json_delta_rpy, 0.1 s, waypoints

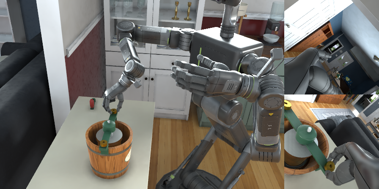R 470 -188 239, -1 0 -100, 97 -26 -1, 20, tips 15 30 124, 24 65 125, 5 66 125, -10 40 60, -21 40 54. L 504 302 679, 25 -96 16, -96 -27 -11, 96, tips 15 12 123, 21 -106 124, 4 -106 125, -13 -107 122, -28 -104 102. Base. Camera 990 786 964, -49 -71 -50, -83 55 4

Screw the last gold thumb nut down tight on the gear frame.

{"right": {"position": {"x": 0.6, "y": 0.0, "z": 0.2}, "rotation": {"roll": -0.2, "pitch": -0.3, "yaw": -10.2}, "grip": 0.06, "thumb": {"thumb_x": 2.9, "thumb_y": 30.1, "thumb_z": -12.0}, "index": {"index_x": -2.2, "index_y": -15.2, "index_z": -5.0}, "middle": {"middle_x": -0.2, "middle_y": -15.4, "middle_z": -6.8}, "ring": {"ring_x": 0.1, "ring_y": 1.2, "ring_z": -4.1}, "little": {"little_x": -0.2, "little_y": 1.0, "little_z": -2.7}}, "left": {"position": {"x": 0.5, "y": 0.5, "z": -0.2}, "rotation": {"roll": 0.0, "pitch": 0.0, "yaw": 0.1}}, "base": {"forward": 0.4, "left": 0.6, "turn_left": 0.0}}
